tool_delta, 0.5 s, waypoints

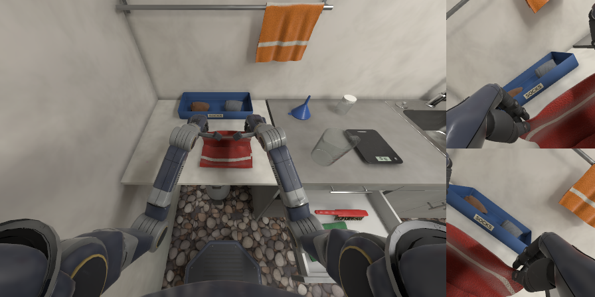R 112 493 492, -9 92 39, -7 -39 92, 0, tips 15 38 125, 21 54 126, 1 50 127, -13 47 122, -28 49 109. L -83 493 491, 9 92 39, -7 39 -92, 0, tips 16 -37 125, 22 -53 127, 4 -52 126, -12 -47 122, -28 -49 109. Base. Head 0 52. Camera 883, 0 79 61, 100 0 0

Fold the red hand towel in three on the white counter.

R505439492481500495500t505534484i499480491m503489494r500501500l500500500 L504560493519500505499t503465483i496522490m501511494r500500500l500500500
